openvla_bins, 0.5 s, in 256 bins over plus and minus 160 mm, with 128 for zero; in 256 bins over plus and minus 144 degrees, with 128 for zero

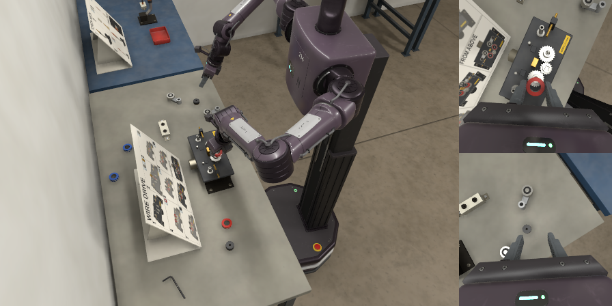R -124 -339 1704, -43 52 74, 15 -77 62, 50. L -47 -9 1418, -21 38 90, 78 -49 39, 38. Base. Camera 1224, 0 -63 -77

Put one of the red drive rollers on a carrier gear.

128 128 128 128 128 128 116 122 132 147 128 130 131 65 128 128 128
